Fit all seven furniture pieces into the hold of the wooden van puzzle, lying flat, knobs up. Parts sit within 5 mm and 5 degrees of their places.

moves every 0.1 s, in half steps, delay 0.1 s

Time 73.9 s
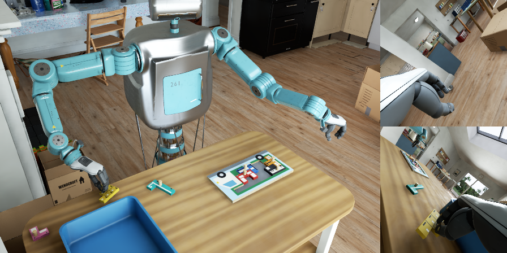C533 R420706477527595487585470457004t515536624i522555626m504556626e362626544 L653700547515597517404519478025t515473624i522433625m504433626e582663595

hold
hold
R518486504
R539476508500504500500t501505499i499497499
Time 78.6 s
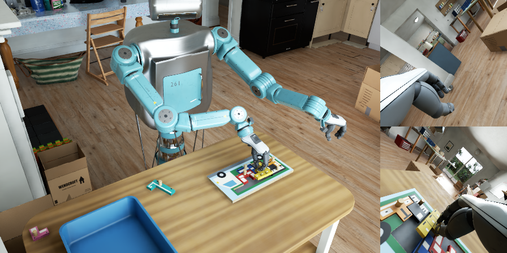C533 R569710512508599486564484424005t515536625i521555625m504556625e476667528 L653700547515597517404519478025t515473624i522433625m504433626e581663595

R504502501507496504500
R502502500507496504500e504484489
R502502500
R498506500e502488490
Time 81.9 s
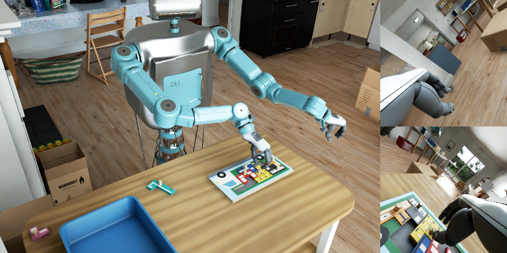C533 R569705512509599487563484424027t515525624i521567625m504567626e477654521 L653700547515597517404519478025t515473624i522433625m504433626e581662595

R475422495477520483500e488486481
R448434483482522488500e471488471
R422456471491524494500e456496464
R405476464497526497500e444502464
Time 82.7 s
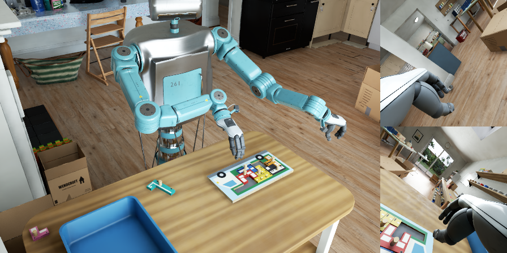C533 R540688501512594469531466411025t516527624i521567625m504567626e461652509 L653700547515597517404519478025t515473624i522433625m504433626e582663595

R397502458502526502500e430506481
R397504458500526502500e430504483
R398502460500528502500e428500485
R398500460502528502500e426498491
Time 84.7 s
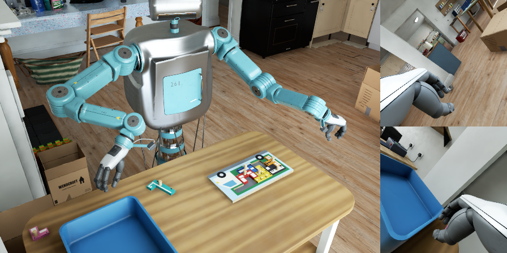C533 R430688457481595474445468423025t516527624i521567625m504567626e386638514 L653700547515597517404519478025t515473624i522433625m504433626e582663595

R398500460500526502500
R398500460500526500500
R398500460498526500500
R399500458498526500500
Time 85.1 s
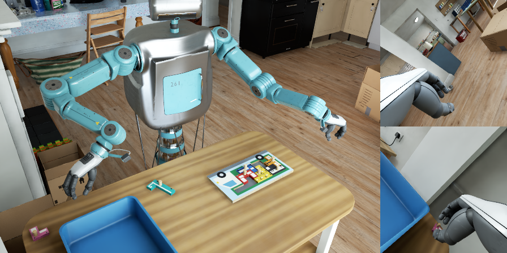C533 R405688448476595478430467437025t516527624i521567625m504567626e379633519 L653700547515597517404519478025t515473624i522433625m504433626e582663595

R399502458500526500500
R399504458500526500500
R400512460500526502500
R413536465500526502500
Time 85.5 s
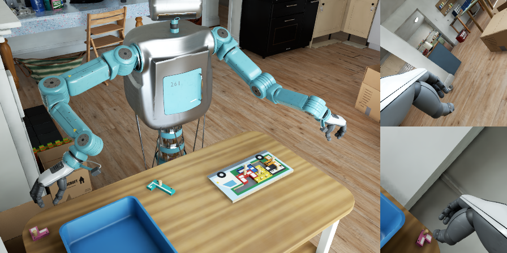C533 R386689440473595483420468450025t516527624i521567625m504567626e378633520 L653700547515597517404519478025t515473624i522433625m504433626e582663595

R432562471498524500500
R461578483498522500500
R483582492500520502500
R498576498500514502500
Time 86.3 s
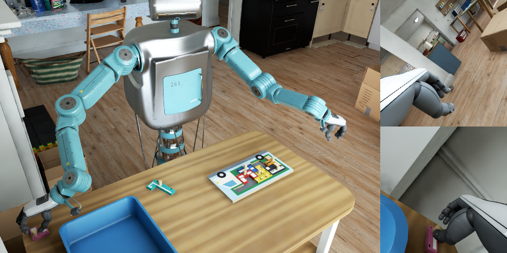C533 R373715435469594490410467470025t516527624i521567625m504567626e393648512 L653700547515597517404519478025t515473624i522433625m504433626e582663595

hold
hold
R504502501t500503500i500496500m500496500
Rt500505500i500495500m500494500
Ri500495500m500494499
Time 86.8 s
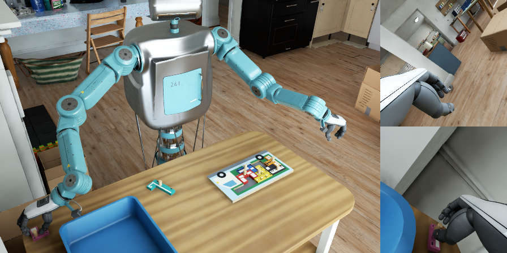C533 R373716435469594490410467470024t515527624i521566625m504566626e393648512 L653700547515597517404519478025t515473624i522433625m504433626e582663595

R500502500t500504500i500494500m500494499
Rt500504500i500495500m500494500
R500502500t500504500i500494500
Rt500504500i500494500m500495500
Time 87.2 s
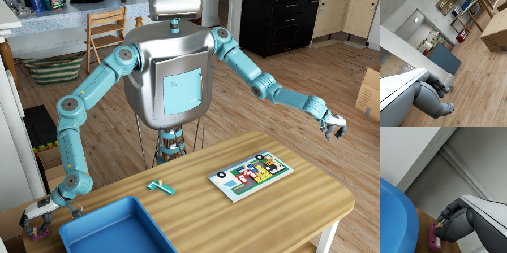C533 R373716435469594490410467470011t516533624i521559626m504558625e393648512 L653700547515597517404519478025t515473624i522433625m504433626e582663595

Rt500499500i500499500m500494500
Rt500502499i499496498m500499499
Rt500507498i499494498m500499499
Rt500506498i499495498m500501499
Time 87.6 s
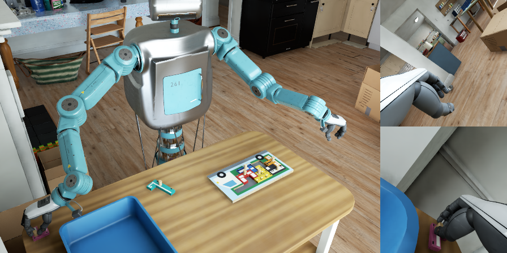C533 R373716435469594490410467470007t516533624i521557626m504554626e393648512 L653700547515597517404519478025t515473624i522433625m504433626e582663595

hold
R500492500m501499499
R500482500
R500470500
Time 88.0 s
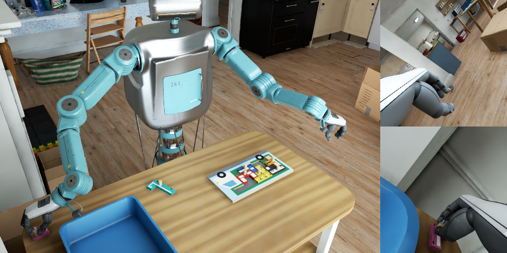C533 R373716435469594490410467470006t515535624i521557626m504555625e393648512 L653700547515597517404519478025t515473624i522433625m504433626e582663595

R500464500
R500460500
R500464500t501505499
R500476500
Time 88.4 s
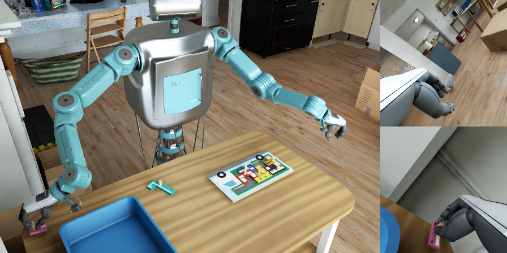C533 R373708435469594490411467470006t515535624i521556625m504555625e389643513 L653700547515597517404519478025t515473624i522433625m504433626e582663595

Rm500498499
hold
hold
Rt500506499
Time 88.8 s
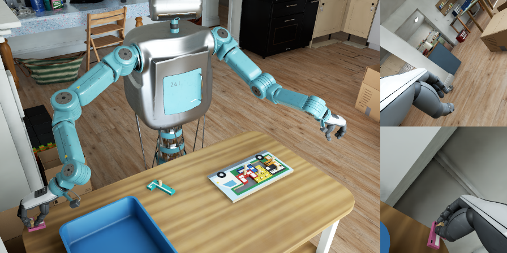C533 R373706435469594490410467470005t515535624i521556625m504555625e389643513 L653700547515597517404519478025t515473624i522433625m504433626e582663595

R500498500500498500500t500505499
R507480504500492500500
R517458508500482500500t501504499m500499500
R529438516500474500500
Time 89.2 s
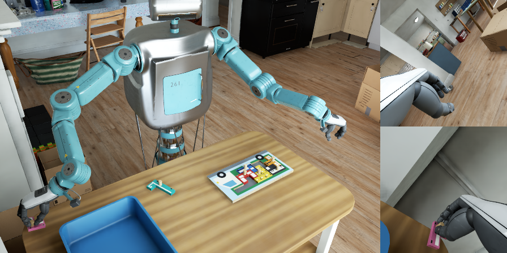C533 R374704435469594489411467468005t515535624i521556625m504555625e387642514 L653700547515597517404519478025t515473624i522433625m504433626e582663595

R542430523500468500500i500498500
R561440531500464498500
R578458539500462498500t500503499
R587480543500460500500i500497499
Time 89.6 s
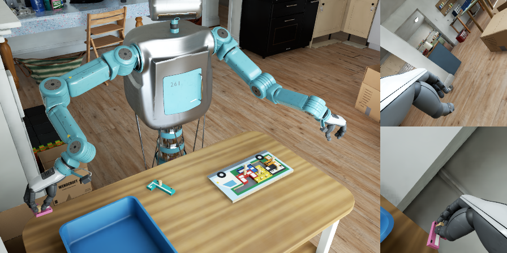C533 R383691440472594482421467449006t516535624i521556626m504555625e378633520 L653700547515597517404519478025t515473624i522433625m504433626e582663595

R591492544500460500500
R593498544502462500500
R592500546502462498500
R590502546502462498500
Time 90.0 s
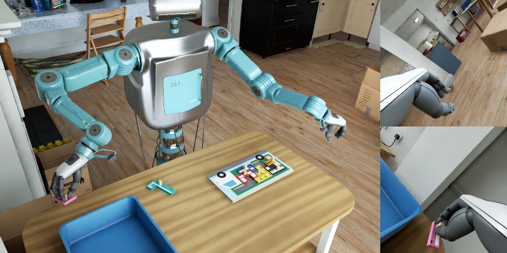C533 R402688449478594475439467429006t516535624i521556626m504555625e374629524 L653700547515597517404519478025t515473624i522433625m504433626e582663595

R591500544500462500500
R591502544500462500500
R591502544500462500500
R591502544502460498500
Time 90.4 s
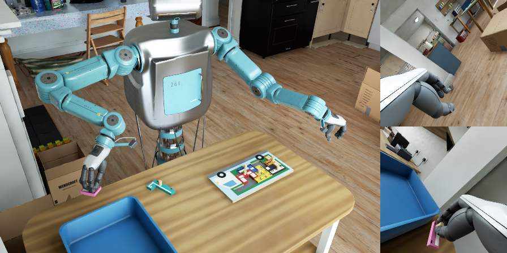C533 R422688458486594470461467414006t516535624i521556626m504555625e374630524 L653700547515597517404519478025t515473624i522433625m504433626e582663595

R591500544500460498500
R591500544500462500500
R591500544500462500500e523518480
R591500544500462500500
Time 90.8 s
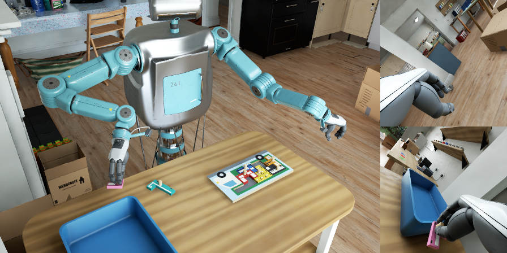C533 R444688469496594467490467406006t516535624i521556626m504555625e378635520 L653700547515597517404519478025t515473624i522433625m504433626e582663595

R589500543500460500500
R589502543502460498500
R591500542502462498500
R591500542500462500500
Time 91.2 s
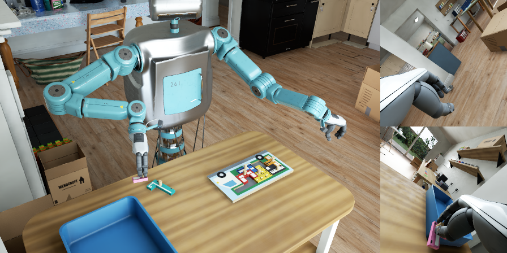C533 R461688477505594467514467407006t516535624i521556626m504555625e382639517 L653700547515597517404519478025t515473624i522433625m504433626e582663595

R591500544500462500500
R591500544500460498500e546520477
R591500544500460498500
R589500541500462500500
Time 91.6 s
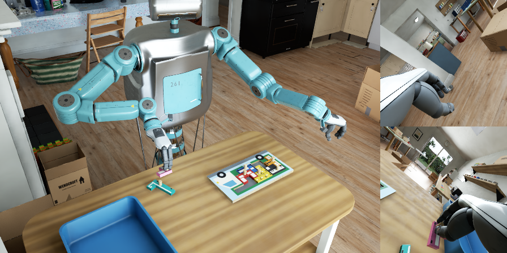C533 R481688486513595470539467414006t516535624i521556626m504555625e391645512 L653700547515597517404519478025t515473624i522433625m504433626e582663595

R589500541500462500500
R591498542500462498500
R591500544500460498500
R591500542500460500500e561508480
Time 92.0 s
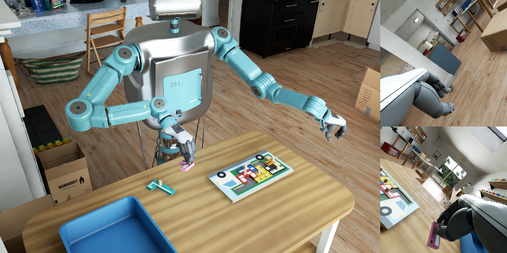C533 R503688497522594476564467431006t516535624i521556626m504555625e406651507 L653700547515597517404519478025t515473624i522433625m504433626e581663595

R589500541500462500500e565502481
R591498542500462498500
R591498542500462498500
R591500542500462500500
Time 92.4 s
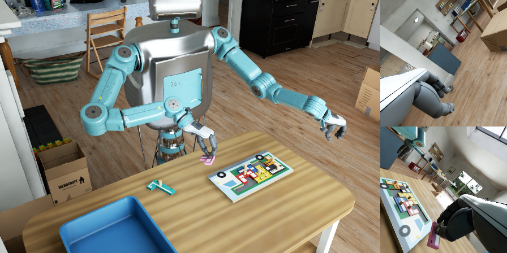C533 R520688505527594482580467449006t516535624i521556626m504555625e417652504 L653700547515597517404519478025t515473624i522433625m504433626e581663595

R591500542500460500500e574492489
R591500542500460498500e575484491
R592498540500462498500
R591498542502462498500
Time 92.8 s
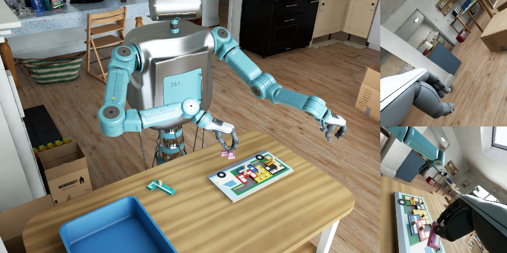C533 R540688514531594490591467474006t516535624i521556626m504555625e433650502 L653700547515597517404519478025t515473624i522433625m504433626e582663595

R589502541502462500500
R588506539499464504500
R584512536498466510500
R571528531497466516500
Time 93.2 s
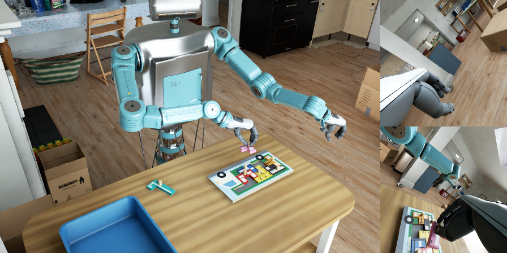C533 R559689523531595500595469500006t516535624i521556626m504555625e451645503 L653700547515597517404519478025t515473624i522433625m504433626e582663595

R556544524494468519500
R536556514492472519500
R519562506492476517500
R506560501496482511500
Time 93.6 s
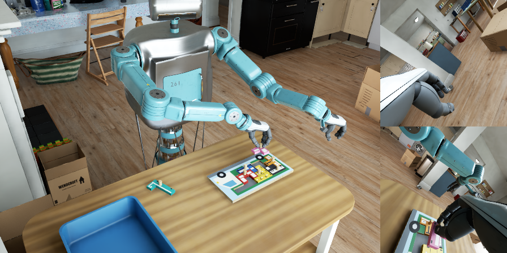C533 R571699529517599501595484525006t516535624i521556626m504555625e472641511 L653700547515597517404519478025t515473624i522433625m504433626e582663595

R502550502496488507500e518524520
R500540500e511518515
R498532500e504516509
R498518500
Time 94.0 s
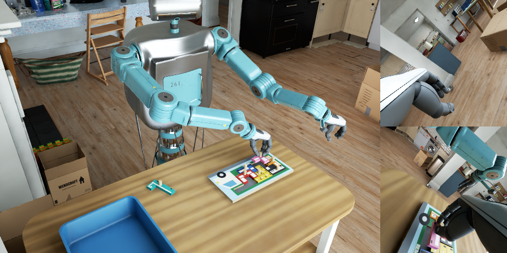C533 R572708529512599501594489533006t516535624i521556626m504555625e475645514 L653700547515597517404519478025t515473624i522433625m504433626e582663595

R500506500
hold
hold
hold
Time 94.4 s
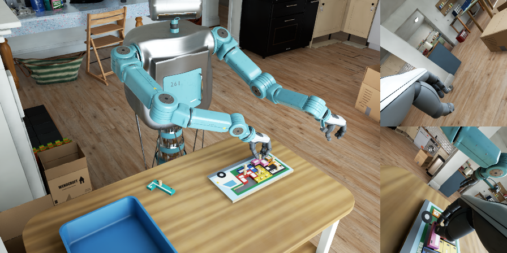C533 R572711529512599501594489533006t516535624i521556626m504555625e475646515 L653700547515597517404519478025t515473624i522433625m504433626e582663595

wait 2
R500504502499500504500
R502508502501500506500
R502508502
R502508502
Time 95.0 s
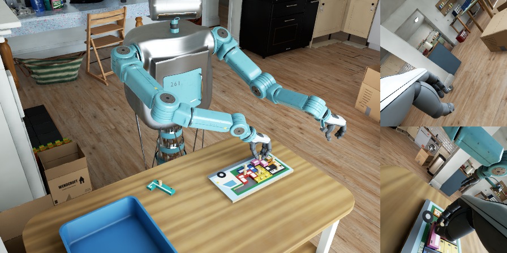C533 R572712529509600501594491533006t516535624i521556626m504555625e476646516 L653700547515597517404519478025t515473624i522433625m504433626e581663595

R500510500500500502500
R500512500
R500510500500500500500
R500508500
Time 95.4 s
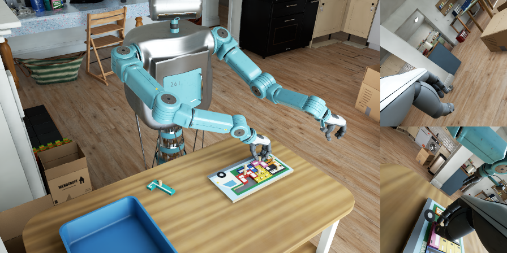C533 R572714530508600501594492533006t516535624i521556626m504555625e477648517 L653700547515597517404519478025t515473624i522433625m504433626e582663595

R500506498
R500506500
hold
hold
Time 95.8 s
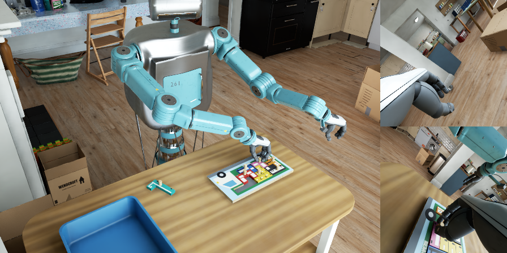C533 R572715530509600501594492533006t516535624i521556626m504555625e477649518 L653700547515597517404519478025t515473624i522433625m504433626e582663595

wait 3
Rt500502500i500499500
R500502498t499500500i500499500m500499500
Rt500499500i500501500m500501500
Rt500498500i500502500m500502500
Rt500498500i500503500m500503500
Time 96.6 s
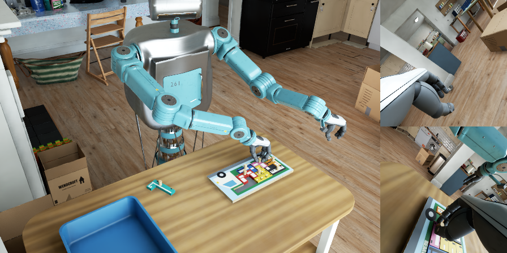C533 R572715530509600501594492533007t515534625i521556626m504555625e477649518 L653700547515597517404519478025t515473624i522433625m504433626e582663595

Rt500497500i500503500m500504500
Rt500495500i500507500m500508500
Rt500497500
hold
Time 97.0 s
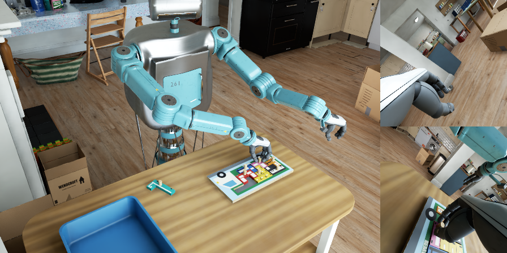C533 R572715529509600501594492533015t515531625i521560626m504560625e477649518 L653700547515597517404519478025t515473624i522433625m504433626e582663595

R500498502
R500480502
R496460499500500498500t500499500i500501500m500501500
R481448492504498491500t500498500i500502500m500502500
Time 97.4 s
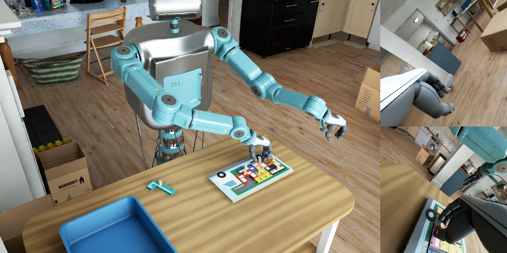C533 R572714530509600501594492533021t515529625i521565626m504565625e477648517 L653700547515597517404519478025t515473624i522433625m504433626e582663595

R462448486508496483500e437486452
R432464475511494476500e399504444
R407482468514494472500e372526448
R393496465512494482500e371530462
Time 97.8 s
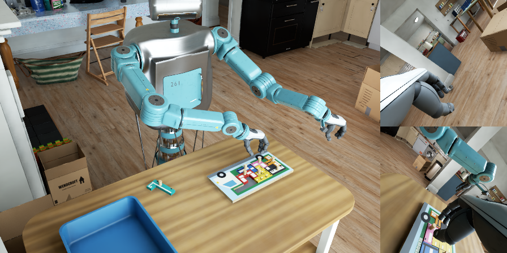C533 R564704527520598506592480534024t515527624i521567626m504566625e464645508 L653700547515597517404519478025t515473624i522433625m504433626e581663595

R393500465506492493500e386518478
R397500466500492498500e399510487
R397502466500492500500e401506493
R395504465502492500500e404504498
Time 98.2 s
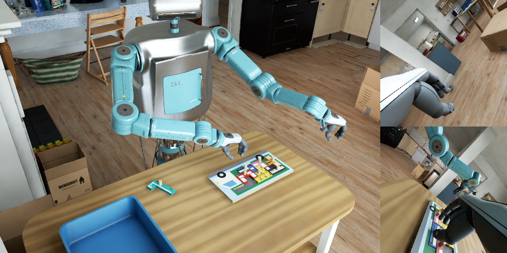C533 R542703520528595511588470537024t515527624i521567626m504566625e439649502 L653700548515597517404519478025t515473624i522433625m504433626e581663595

R395502463502492502500
R395502465502492502500
R397502466500492500500
R397502466500492500500
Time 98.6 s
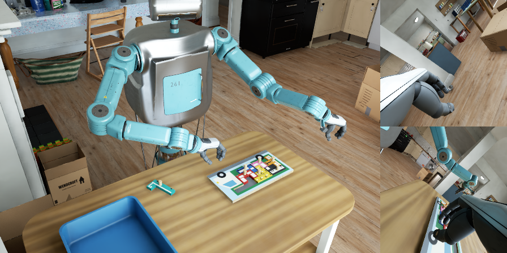C533 R520703512527595513586470542024t515527624i521567626m504567625e419650503 L653700547515597517404519478025t515473624i522433625m504433626e582663595

R397502464500492502500e426484519
R397502464502492502500e432480520
R397502464502492500500e438482522
R399504466500494500500e442482522
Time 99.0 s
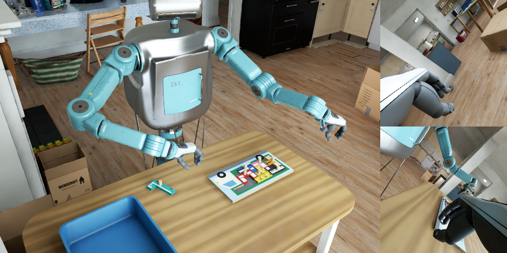C533 R495703504526595515583470547024t515527624i521567626m504567625e399646508 L653700548515597517404519478025t515473624i522433625m504433626e581663595

R401506467500494500500
R409512468500494502500
R422520473500494502500
R448536483500494502500
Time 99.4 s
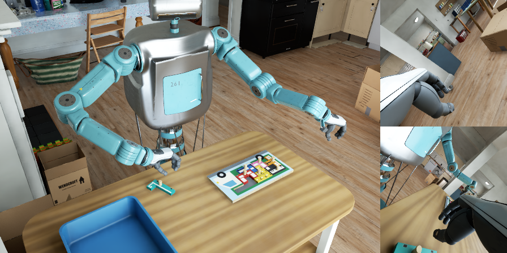C533 R475705497526595516581470551024t515527624i521567626m504567625e390644513 L653700547515597517404519478025t515473624i522433625m504433626e582663595

R473548490
R491546496
R498536500500500500500
R500520500
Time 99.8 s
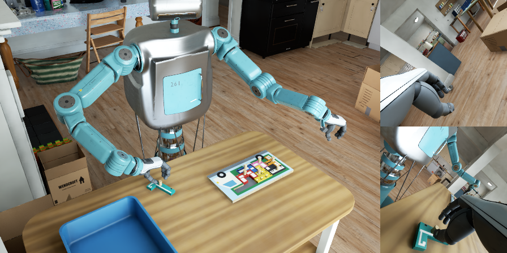C533 R470713495525595516580470553024t515527624i521567626m504567625e391646513 L653700547515597517404519478025t515473624i522433625m504433626e582663595

hold
hold
R500502500t500503500i500496500m500497500
Rt500506500i500493500m500495500
R500502502m500495500
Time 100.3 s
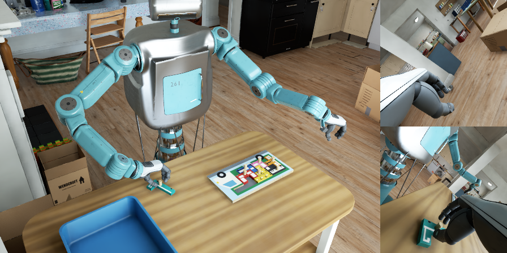C533 R469716495525595516579470553024t515528624i521566626m504566625e391648513 L653700547515597517404519478025t515473624i522433625m504433626e582663595

R500502502t500505500i500493500m500495500
R500502500t500505500i500493500m500495500
Rt500505500i500493499m500495500
Rt500500499i500498499m500494500
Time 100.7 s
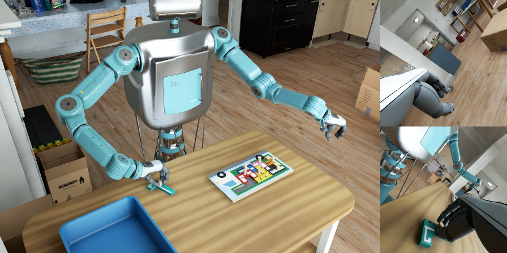C533 R469716496525595516579470553009t515534625i522558627m504559626e391648513 L653700547515597517404519478025t515473624i522433625m504433626e582663595

Rt500501500i499497499m500499500
Rt501506498i499494498m500499499
Rt501509498i499493498
Rt501507498
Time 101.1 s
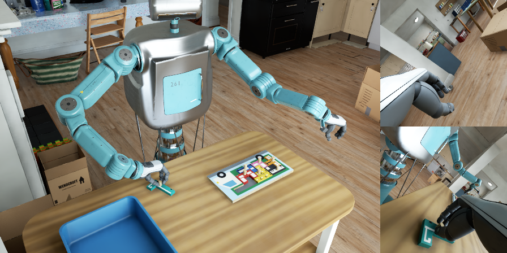C533 R470716496525595516580470553007t515534625i521556626m504557626e391648513 L653700547515597517404519478025t515473624i522433625m504433626e582663595

R500498500m500498499
R500492500
R500484500
R500472500
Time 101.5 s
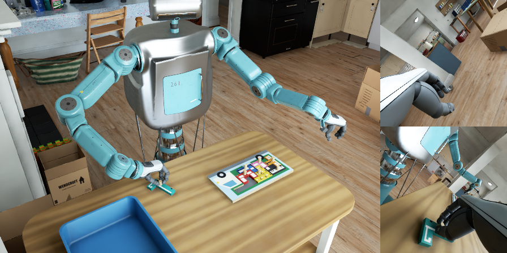C533 R469716495525595516580470553005t515536624i521555626m504557625e391648513 L653700547515597517404519478025t515473624i522433625m504433626e582663595

R500462500i500497499
R500460500
R500464500t500506498e492478498
R500478500
